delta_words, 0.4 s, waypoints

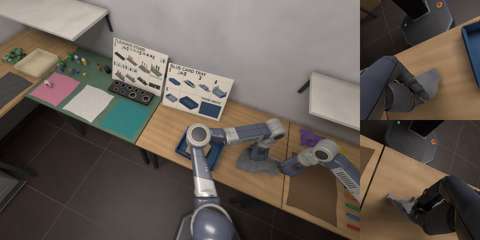R 573 811 222, 26 87 43, -58 49 -65, 0, tips 15 47 121, 22 55 125, 4 54 125, -13 50 122, -27 52 109. L 392 800 299, 11 87 48, 10 -49 87, 0, tips 8 -43 124, 18 -43 123, 3 -55 128, -13 -47 122, -28 -49 110. Base. Camera 1004, 4 86 50, 100 -5 0

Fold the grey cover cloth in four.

R right 10 down 20 away 30 tipaway 0t502512495i498491496m500496499r500500500l500501500 L right 10 down 20 away 30 tipaway 0t510478491i501508496m501512494r500500500 B500500500
